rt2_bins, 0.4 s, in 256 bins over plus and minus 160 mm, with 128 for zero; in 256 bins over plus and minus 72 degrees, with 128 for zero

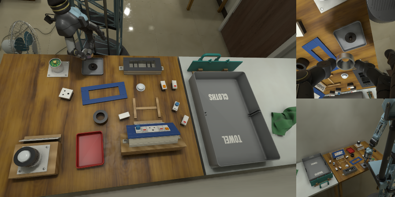R 442 153 141, 5 31 -95, -99 15 0, 39, tips 0 -33 176, 30 94 177, 0 29 178, -30 94 176. Camera 894 406 719, -46 6 -89, -18 97 16

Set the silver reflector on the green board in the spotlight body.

0 147 57 121 128 128 132 215 128 128 128 128 128 128 128 128 128 128 128 128
